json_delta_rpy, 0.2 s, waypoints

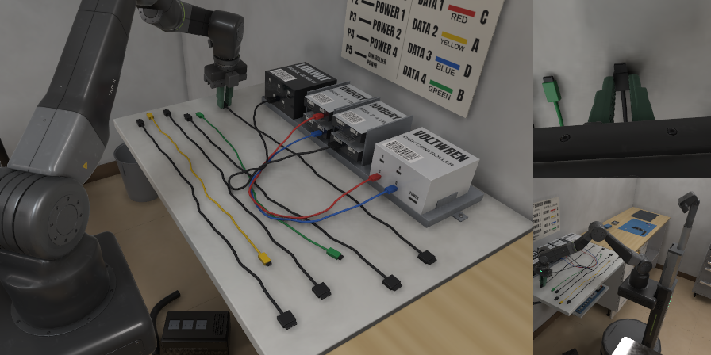R 583 455 21, -2 17 -99, 100 7 0, 15. Base. Camera 114 -567 575, 41 69 -59, 86 -51 1

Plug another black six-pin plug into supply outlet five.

{"arm": {"position": {"x": -7.1, "y": -3.1, "z": 15.6}, "rotation": {"roll": 0.2, "pitch": -0.1, "yaw": -4.1}, "grip": 0.00}, "base": {"forward": 0.1, "left": 0.0, "turn_left": 0.0}}
